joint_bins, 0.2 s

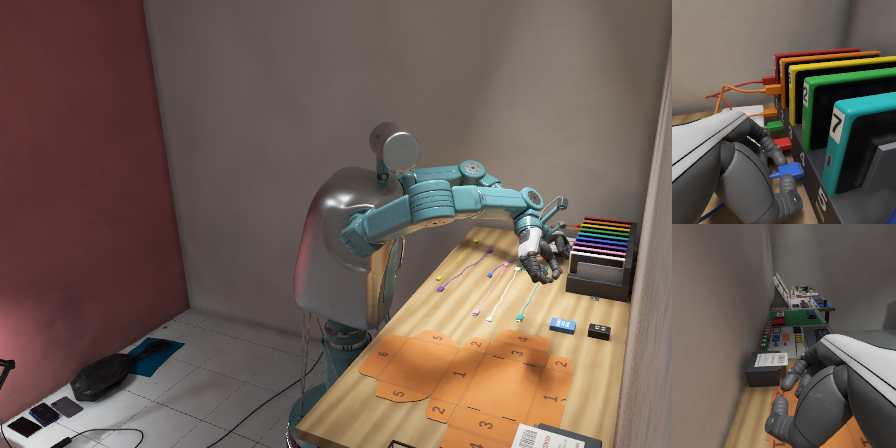R joints 148 39 -130 99 -106 112 1, 585 -411 250, 57 -42 -71, -56 -82 4, 2, tips 17 35 107, 18 60 108, 6 43 74. L joints 110 31 -120 78 -137 69 -19, 743 304 16, 62 -10 -78, -19 -98 -2, 4, tips 17 -33 107, 18 -60 108, 6 -45 63. Torso joints 157. Base. Camera 404 -1581 804, -24 91 -34, 97 24 -5

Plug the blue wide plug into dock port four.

128 128 128 128 128 128 128 5 128 128 128 128 128 128 128 128 128 128 128 128 127 128 128 128 0 128 128 128 128 128 128 128 128 128 128 128 128 128
